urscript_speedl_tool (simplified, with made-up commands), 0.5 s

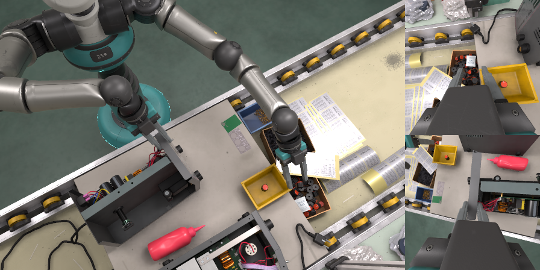R -108 874 298, 36 91 -21, -80 18 -57, 21. L 293 1023 223, 30 78 -55, -88 1 -47, 44. Camera 1179, 0 94 34, 100 0 0

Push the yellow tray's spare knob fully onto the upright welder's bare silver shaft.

right: speedl(in_tool([0.000, 0.000, 0.000, 0.00, 0.00, 0.00]), a=5)
right: rq_move(255)
left: speedl(in_tool([-0.063, 0.149, -0.019, 0.04, -0.55, -0.06]), a=5)
left: rq_move(115)
